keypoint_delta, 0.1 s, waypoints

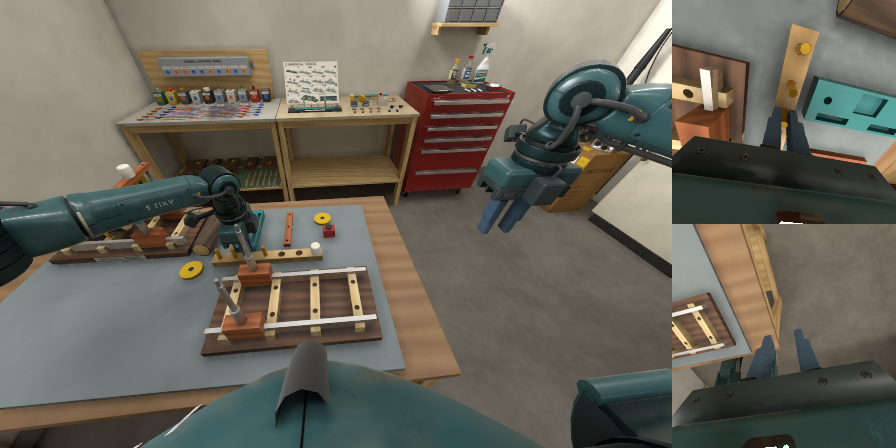R 286 273 295, 0 100 0, 100 0 8, 30. L -233 454 391, 1 100 0, -8 0 100, 9. Base. Camera 510, 0 67 74, 100 0 0

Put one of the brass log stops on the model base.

R500500499501500502501500502 L501470500499500492497500508 B500499500
